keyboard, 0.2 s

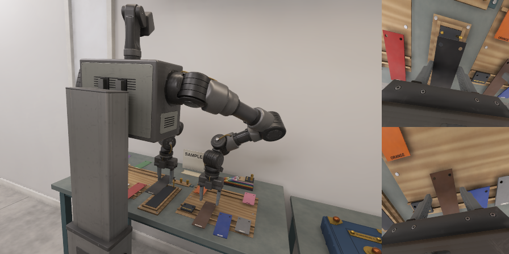R 125 531 865, 0 100 0, 93 0 -37, 69. L -99 489 963, 0 100 0, 93 0 -37, 57. Base. Camera 1437, 1 21 98, 100 -7 0

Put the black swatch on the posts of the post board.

L> d1 w3 x10
